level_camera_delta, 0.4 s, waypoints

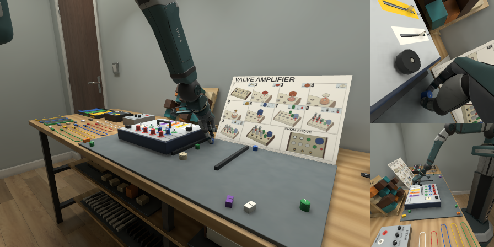R 101 240 732, 26 96 -8, 42 -4 91, 5, tips 15 32 124, 16 59 125, 7 44 65. Base. Camera 266, 0 23 97, 100 1 0

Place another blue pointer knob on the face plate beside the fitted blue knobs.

R492463501501500501495t501506498i501494498m500501498 B500500500
